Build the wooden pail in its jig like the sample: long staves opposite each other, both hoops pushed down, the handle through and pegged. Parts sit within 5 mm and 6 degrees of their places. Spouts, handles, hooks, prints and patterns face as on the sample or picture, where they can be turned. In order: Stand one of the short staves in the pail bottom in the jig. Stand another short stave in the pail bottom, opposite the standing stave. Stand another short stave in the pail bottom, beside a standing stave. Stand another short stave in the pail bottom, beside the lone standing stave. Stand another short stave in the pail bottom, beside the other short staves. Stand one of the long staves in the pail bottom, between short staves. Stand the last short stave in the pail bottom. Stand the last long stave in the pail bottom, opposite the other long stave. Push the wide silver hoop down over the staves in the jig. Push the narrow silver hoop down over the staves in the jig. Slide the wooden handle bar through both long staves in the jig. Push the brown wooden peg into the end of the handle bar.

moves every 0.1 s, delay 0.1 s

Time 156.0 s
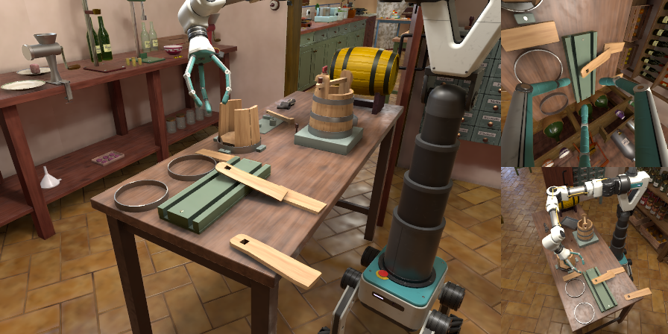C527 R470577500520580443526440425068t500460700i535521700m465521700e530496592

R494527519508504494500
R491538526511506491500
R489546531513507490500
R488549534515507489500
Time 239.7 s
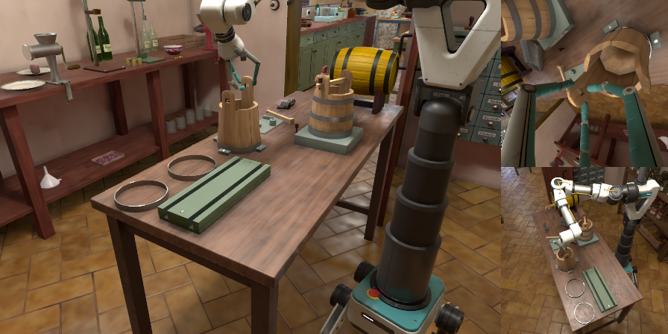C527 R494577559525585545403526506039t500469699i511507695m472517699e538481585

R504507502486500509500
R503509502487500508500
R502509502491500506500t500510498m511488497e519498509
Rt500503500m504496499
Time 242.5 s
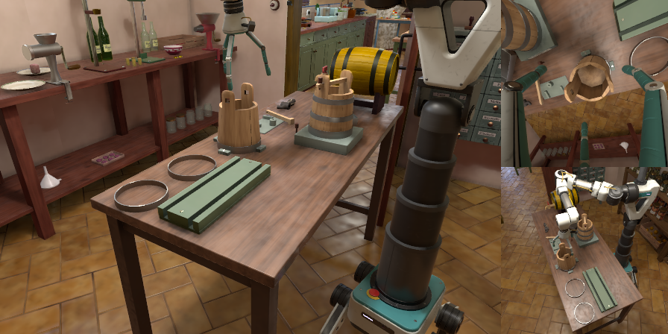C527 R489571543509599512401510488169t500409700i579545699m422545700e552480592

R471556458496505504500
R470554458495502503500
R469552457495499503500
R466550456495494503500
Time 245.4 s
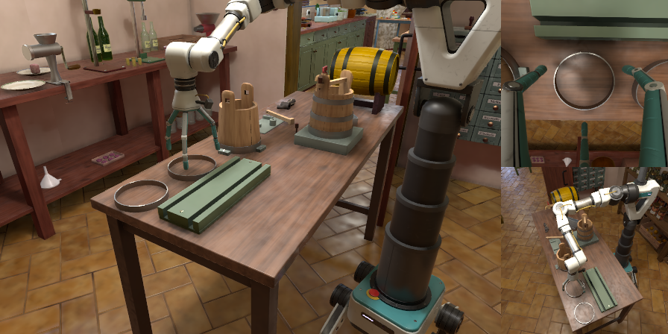C527 R453616500500600500413500450169t500409700i579545699m422545700e510504561

R502520500
R502521500
R501520500
R501516500
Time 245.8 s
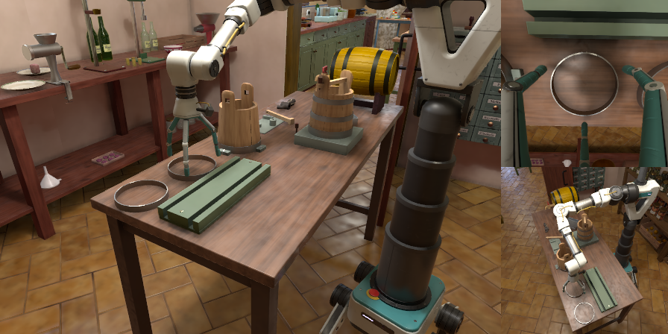C527 R453623500500600500413500450169t500409700i579545699m422545700e509506559

R501511500
hold
R502502500
R502500500
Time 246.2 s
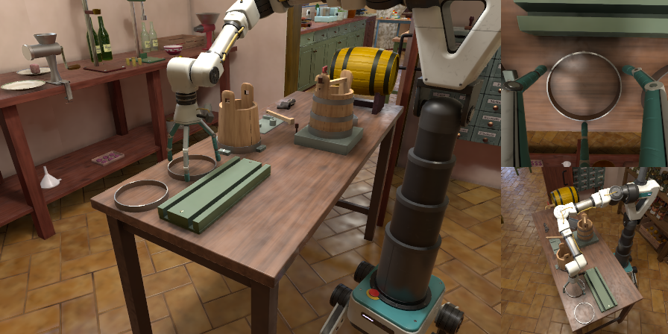C527 R453626500500600500413500450169t500409700i579545699m422545700e509507558

Rt500502500i498499500m502499500
Rt500508500i493496500m507496500
Rt500511500i490494500m510494500
Rt500501500i499499500m501499500
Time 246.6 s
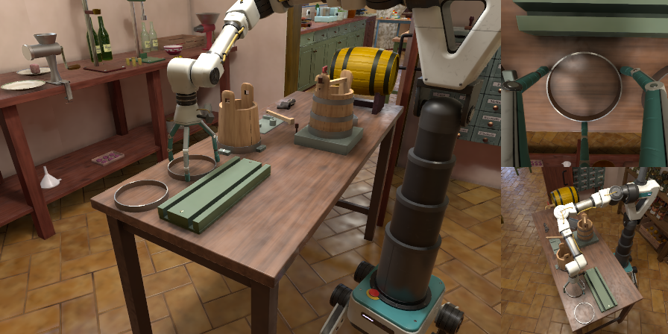C527 R453626500500600500413500450153t500417700i571541700m428541700e509507558

Rt500512502i484491503m516491503
Rt500530503i462478503m538478503
Rt500547501i441466497m559466497
Rt500545500m559465496
Ri442465496
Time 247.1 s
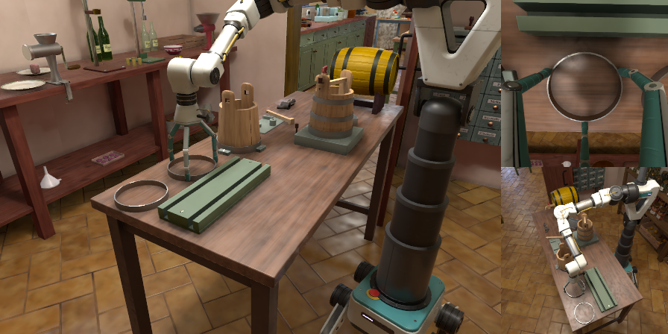C527 R453626500500600500413500450148t500421700i569541700m430542700e509507558

Rm559464496
Rt500542501
Rt500541501i444466497m556465497
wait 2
R502493500
R502486501t500540501i445466497m556466497
R501472506
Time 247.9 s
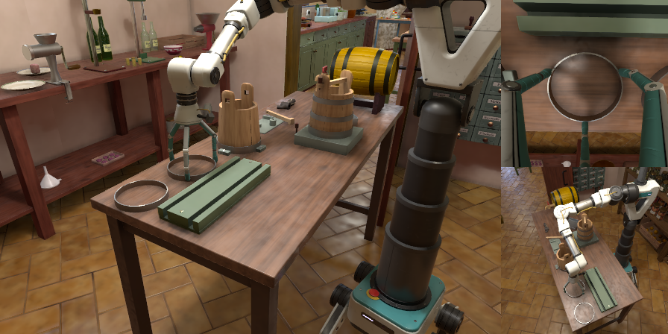C527 R453625500500600500413500450148t500422700i569542700m430542700e509507559

R500460512
R499448522
R498440532i445467498m555467498
R498436538
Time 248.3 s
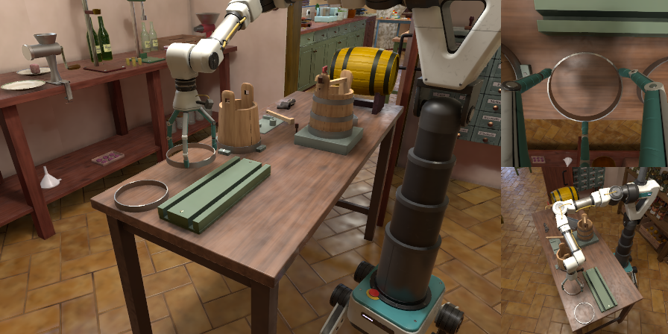C527 R452615504500600500413500450148t500421700i569541700m430542700e511503563

R497434542e525479529
R497434542e525482527
R498434543e525488525
R498434543e524490522
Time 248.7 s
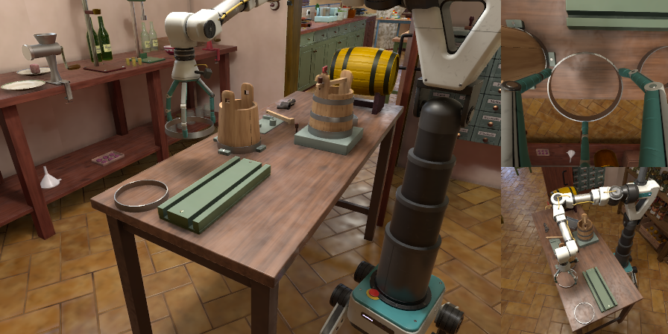C527 R451595517500600500413500450148t500422700i569541700m430542700e519496572

R499435543e524490520
R505440542
R513447540
R527458536
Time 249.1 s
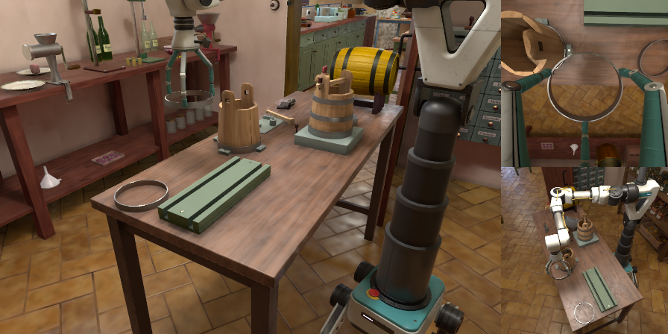C527 R451574531500600500413500450148t500422700i569541700m430542700e529491581

R540469533
R554481530e549487528
R564490528e557488529
R571496526e563489528
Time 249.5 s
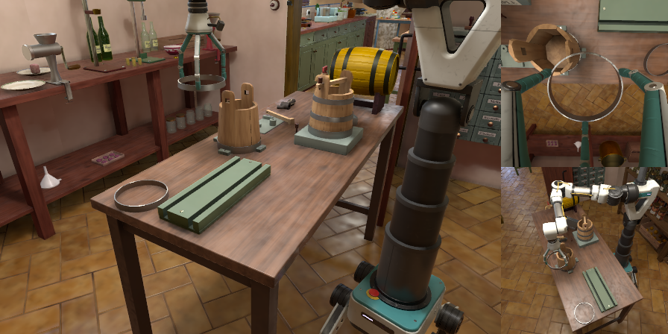C527 R464567541499600500413500450148t500422700i569541700m431542700e544487589

R572499524e564489524
R564499521i445468498
R552500516
R533499510
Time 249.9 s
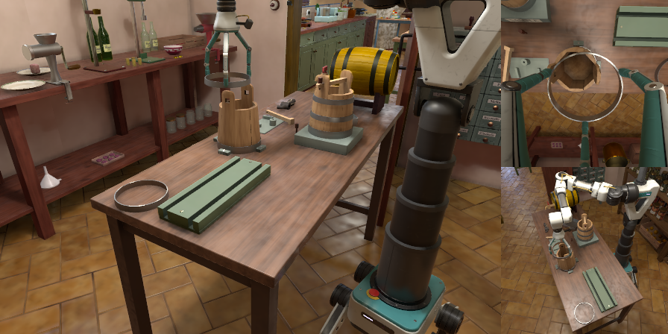C527 R482567548499600500413499450148t500422700i569542700m430542700e559484595

hold
hold
hold
hold
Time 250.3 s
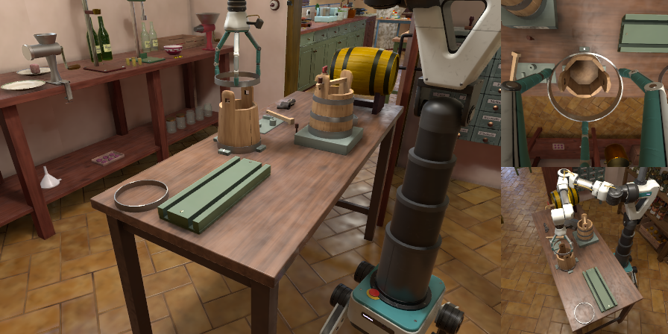C527 R488567550500600500413500450148t500422700i569542700m430542700e567482597

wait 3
R500499498
hold
hold
R500498498
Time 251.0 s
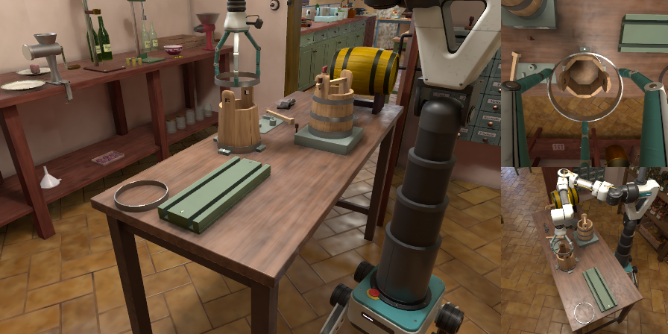C527 R488567550500600500413500450148t500422700i569542700m430542700e567482597

hold
hold
R501503499
R502508500
R503515500
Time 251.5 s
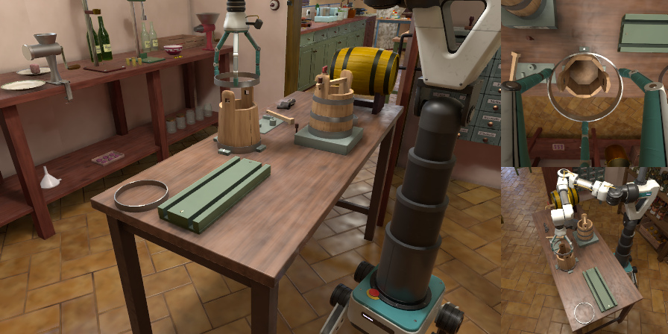C527 R488568550500600500413500450148t500422700i569542700m430542700e567482597

R502520500
R502526500e495506500
R501531499
R501536499
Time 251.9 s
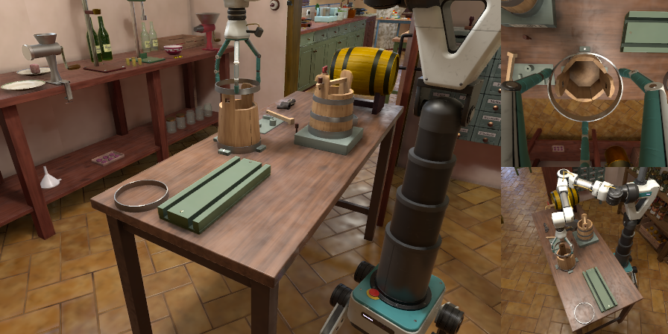C527 R489575550500600500413500450148t500422700i569542700m430542700e566482597

R501539499
R502540499
R503540499e487507497
R503539498e488509498
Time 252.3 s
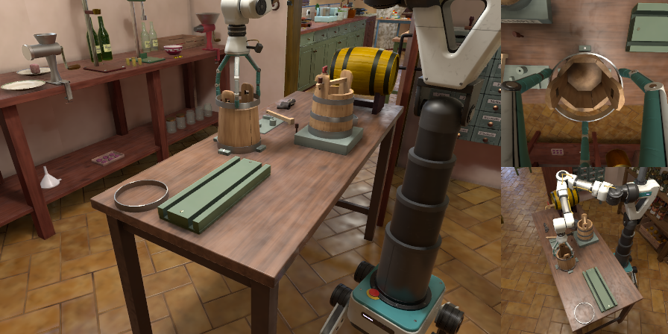C527 R488587550500600500413500450148t500422700i569542700m430542700e563484597

R503537498i445469498m555468498
R502534498
R502530499
R502524499m553468498
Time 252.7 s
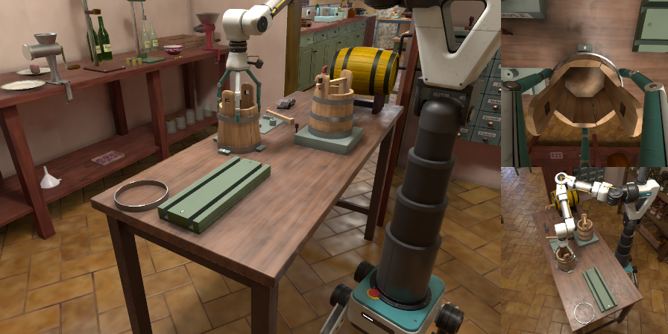C527 R489599550500600500413500450148t500422700i569542700m430542700e560486596

R502518499
R501513499
R501511499t500539502i447469498m553469499
R500511499
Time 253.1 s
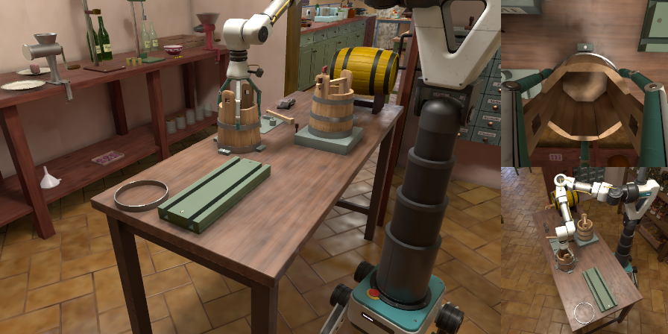C527 R489605550500600500413500450148t500422700i569542700m430542700e557487595

R499511500
R499512500i446468498m555468498
R500513500e493507498
R501514499m554469499
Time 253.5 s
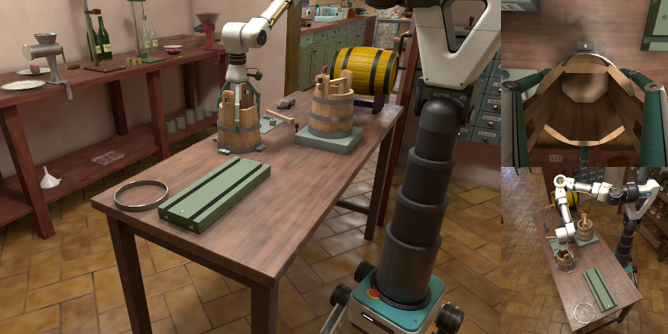C527 R489608550501600500413501450148t500422700i569542700m430542700e554487594

R501513499
Rt500540501i447468498m553468498
hold
hold
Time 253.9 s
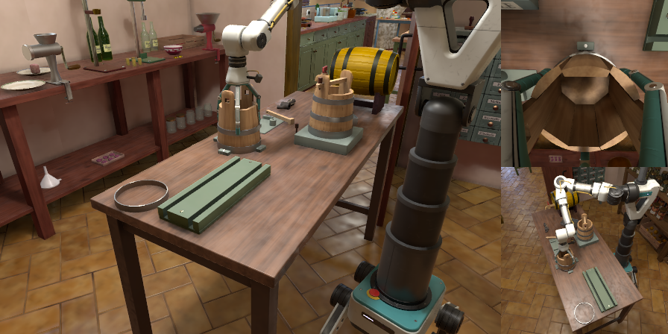C527 R489609550501600501413501450148t500421699i569541700m430542700e553488594

Rt500539502i449469499m552469499
Rt500537502i451470499m550470499
Rt500536503i453471500m549471500
Rm548472500
R502504499499500502500
R503504499499500503500t500537502i452470499m550471499
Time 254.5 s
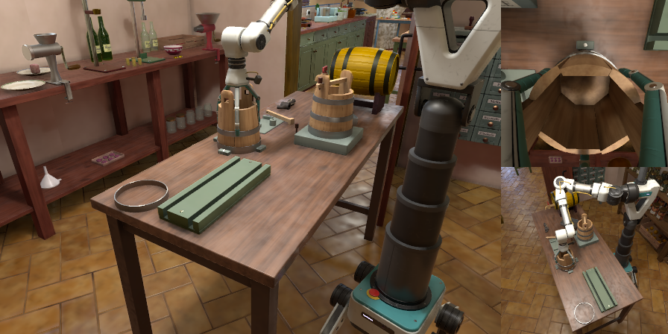C527 R488610550501600500413501450148t500421699i569541700m430541700e553489594

R503505499
R503505499499500503500
R502504498499500503500
hold
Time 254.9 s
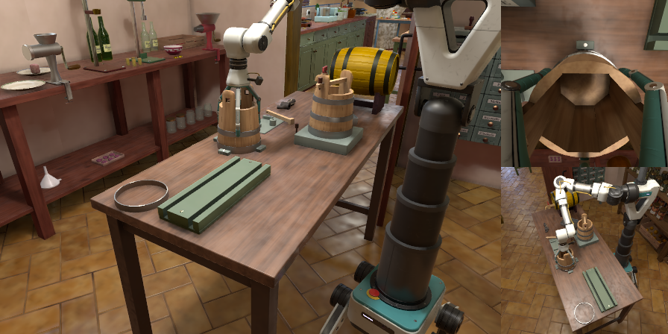C527 R489611550499600499413499450148t500421699i569541700m430542700e554488594

Ri452472500m548471500
hold
hold
R501500499500501501500t500536502i453472500m548472500
R501498499500501500500t500527503i465479502m536479502
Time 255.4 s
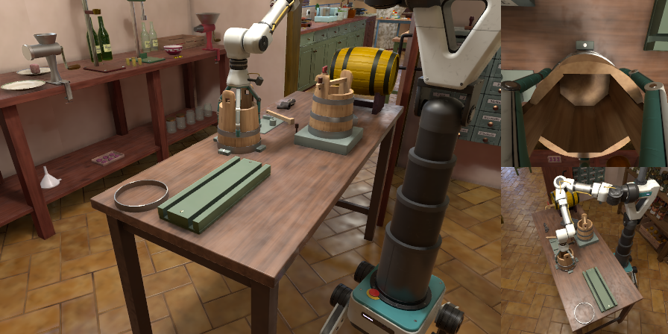C527 R489611550499600499413499450148t500421699i569541700m430541700e554488594

Rt500509501i488493502m512493502
Rt500499500i501500500m499500500
Rt500499500i501501500m499500500
R501498498t500499500i501501500m499501500
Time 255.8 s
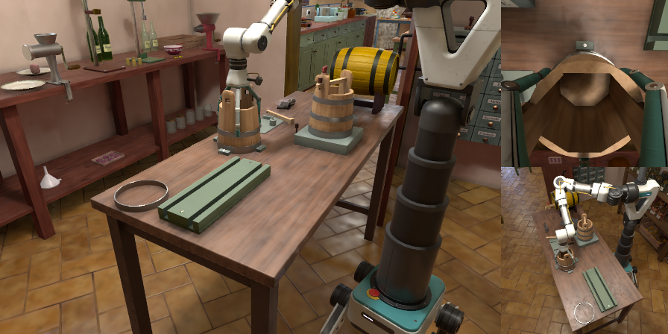C527 R489611550500600499413500451153t500418699i571542700m428543700e554488594

Rt500498500i501501500m499501500
Rt500493500i504502500m495502500
Rt500492500i505502500m494503500
Rt500496500m496501500
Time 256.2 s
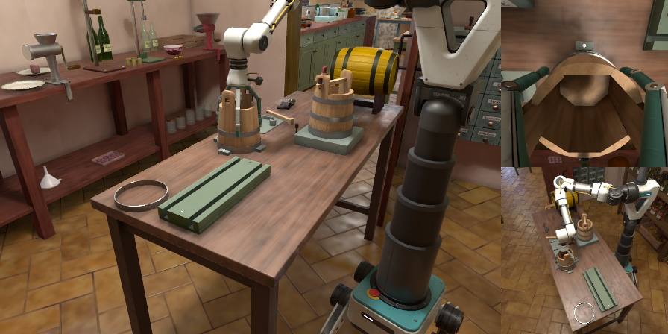C527 R489611550499600499413499451165t500411699i576545700m423545699e554488594

Rm500499500
R500498500t500501501
R500491500
R500481500
R501468499e511496503
R502456499e517495505
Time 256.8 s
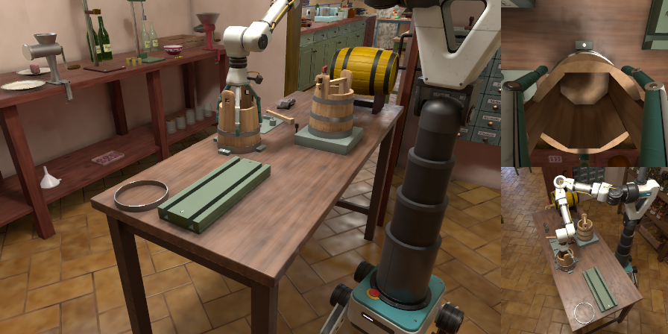C527 R488609550499600499413499451165t500411700i577545700m423544700e555488594

R502449499e519494505
R502445499e519494505
R501444499e517495504
R501443499
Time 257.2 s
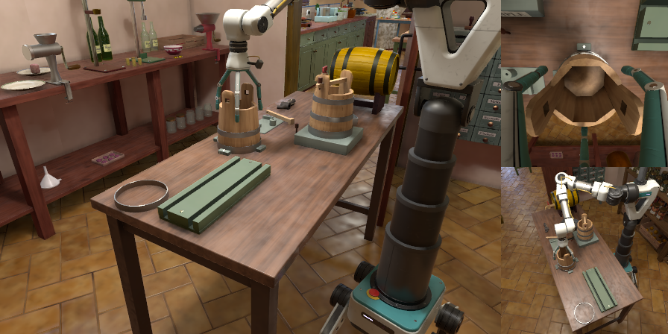C527 R489593550499600499413499451165t500411700i577545700m423544700e563485597

R501443499
R500443498t500502500i498498500m502499500
R496443491t500504501i495496502m506497502e499497499
R490446483t500518503i477487504m523487504e486500496
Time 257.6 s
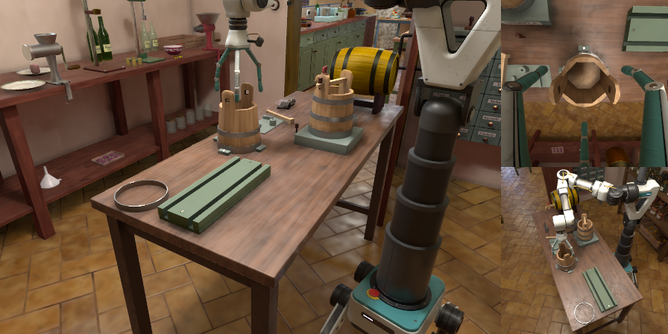C527 R488576550499600499413499451162t500413700i575544700m424544700e567483597

R480458469t500501500i498499500m502499500e468505492
R471474457t500511501i486492501m514492501e451507486
R463493446t500492498i512507497m489507497e438509480
R460506440t500493498e430513473
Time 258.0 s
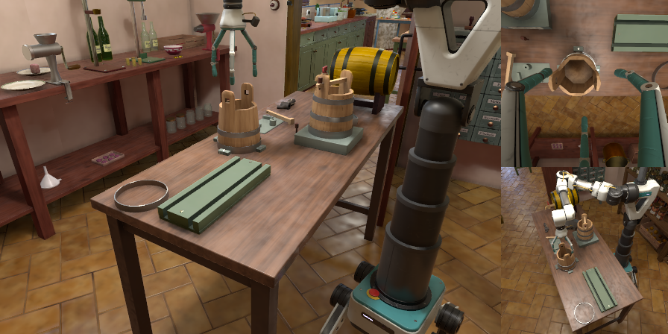C527 R482564541499600499413499451131t500425702i561535702m439535702e556484594

R458514437e430516469
R458517436500500500500m496502499
R458518436
R458519436
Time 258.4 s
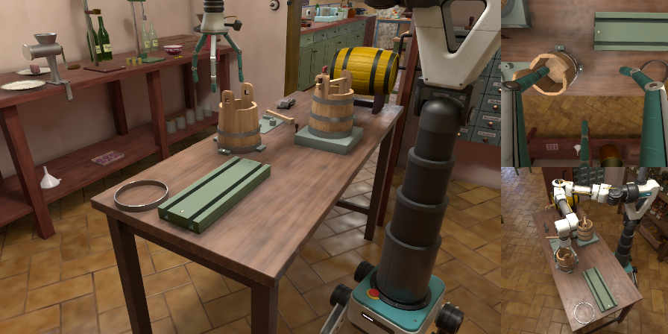C527 R469568523500600500413500451158t500415700i574543700m426543700e534489584

R459519436
R459520437
R460522438
R461526440
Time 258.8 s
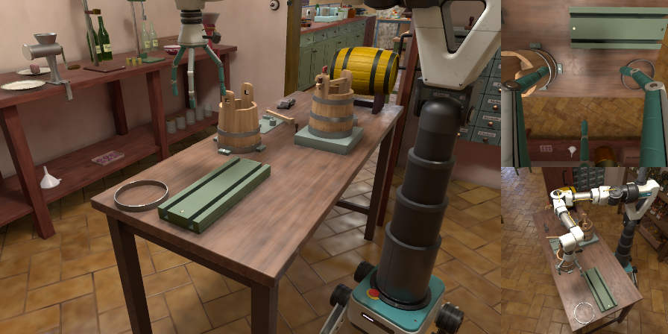C527 R458573506500600500413500451158t500415700i574543700m426543700e520494573

R463532444
R465539447500500501500
R466545450e468523445
R467548452e471523443
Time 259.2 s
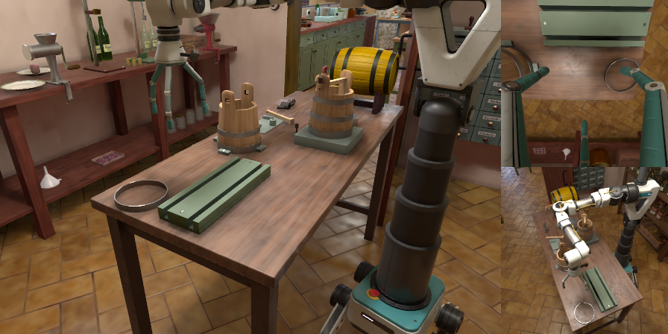C527 R446583488501600500413500451158t500415700i574543700m426543700e507502557

R467549452e475525441
R468550453
R468551453
R469550455500500501500
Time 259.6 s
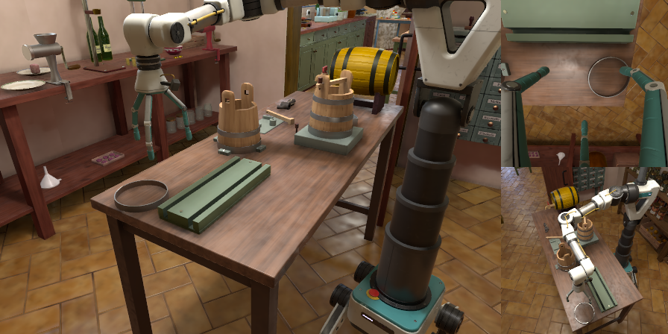C527 R435598473501600500413501451158t500415700i574543700m426543700e498509538

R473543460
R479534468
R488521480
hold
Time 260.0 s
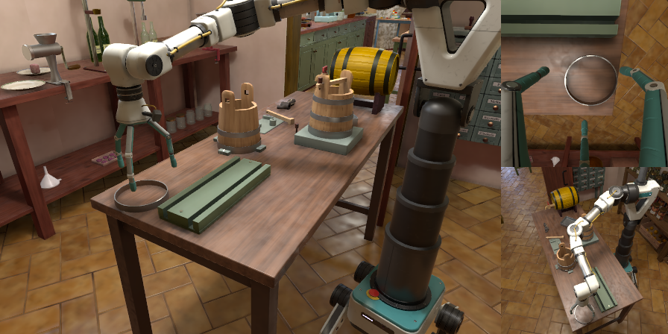C527 R425614459501600500413501451158t500415700i574543700m426543700e495519515

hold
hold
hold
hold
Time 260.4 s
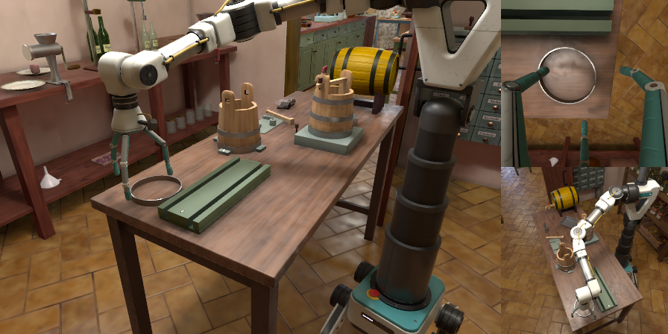C527 R424616457500600500413500451158t500415700i574543700m426543700e494520514

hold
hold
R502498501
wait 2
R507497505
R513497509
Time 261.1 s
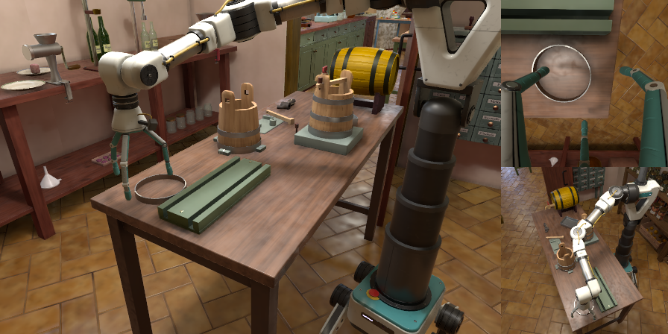C527 R424616458500600500413500451158t500415700i574543700m426543700e495520514

R523498518
R531498524
R531499525e507491540
R527498520
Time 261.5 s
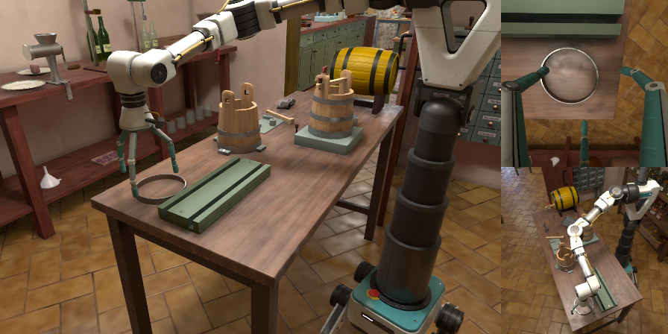C527 R430616463500600500413500451158t500415700i574543700m426543700e496518526

R518499513
hold
hold
hold
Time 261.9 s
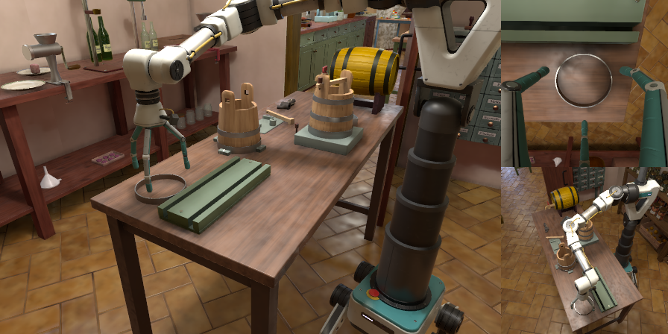C527 R435616467500600500413500451158t500415700i574543700m426543700e497516531

R502498500
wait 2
R501502500
R501507500
R502515500
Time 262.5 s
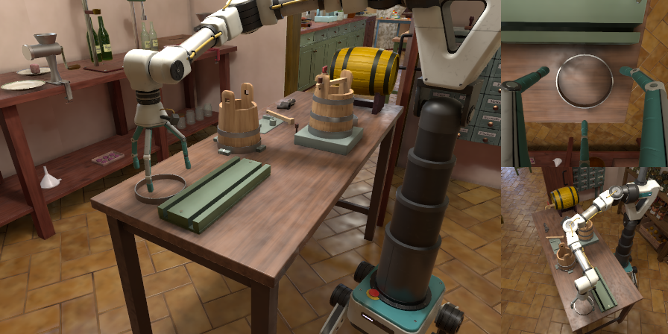C527 R435616467500600500413500451158t500415700i574543700m426543700e497516531

R502520500
R502521500
R501519500
R502515500
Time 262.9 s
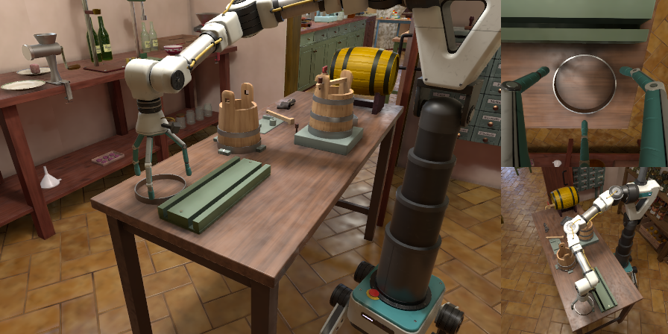C527 R435622467500600500413500451158t500415700i574543700m426543700e497519530

R502511500
hold
hold
hold
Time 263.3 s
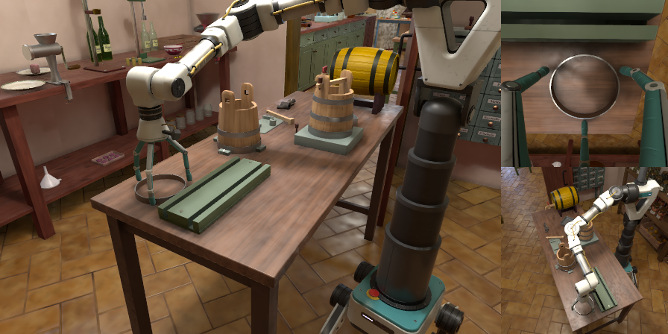C527 R435626467500600500413500451158t500415700i574543700m426543700e497521528

Rt500503500i498499500m502499500
Rt500508500i493496500m507496500
Rt500512500i490494500m510494500
Rt500502500i499500500m501499500
Rt500511501i485491502m515491502
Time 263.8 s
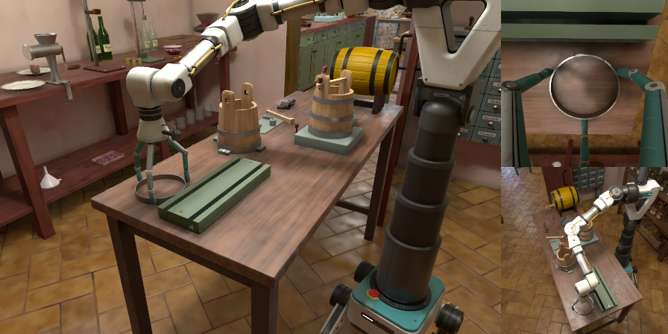C527 R435626467500600500413500451143t500423699i568539700m433539700e497521528

Rt500529501i463478501m536479501
Rt500545499i444467495m556468495
Rt500544499i444467495m556467495
Rt500542499
Rt500539499i447468496m552468496
Rt500538500i449469497m550469497
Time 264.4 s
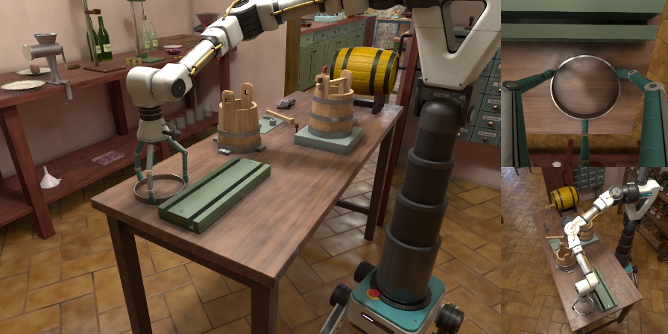C527 R435626467500600500413500451138t500427699i566540700m435539700e497521528

Rt500536500i451470497m549470497
Rt500535501i453470498m547471498
Rt500534501i454471498
Ri453471498m546471498
hold
R502494500t500535501i452471498m548471498
R502488501
R504477505
R506466511t500536500i451470497m549470497
R511456523
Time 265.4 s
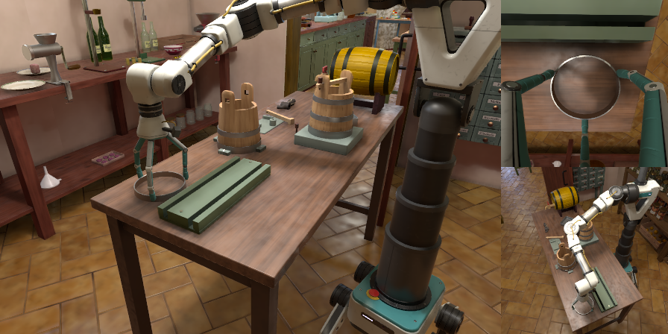C527 R436623468500600500413500451138t500427699i566540700m435539700e497520529

R516451534
R520448542
R522448546i452471498m548471498
R523448548
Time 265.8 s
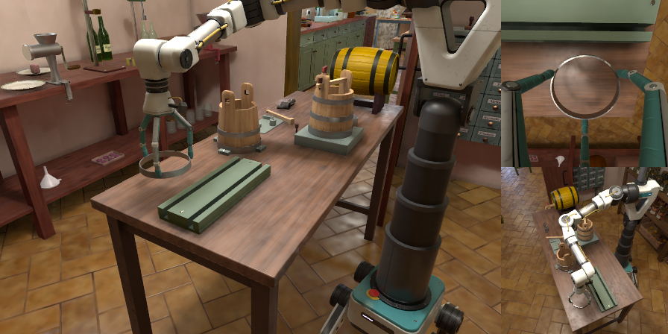C527 R440609477499600500413499451138t500427699i566540700m435539700e500513541

R523449549t500535501m547471498
R524449549
R525450550
R525450550t500536500i451470497m549471497
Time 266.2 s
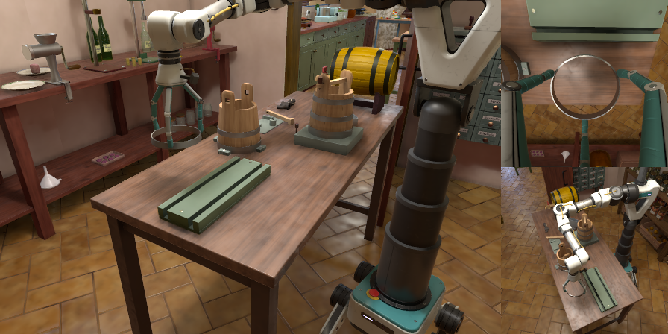C527 R446594492499600500413499451138t500427699i566540700m435539700e507503557

R525452550
R525452550
R527454551e538480537
R530459550t500535501i452471498m547471498
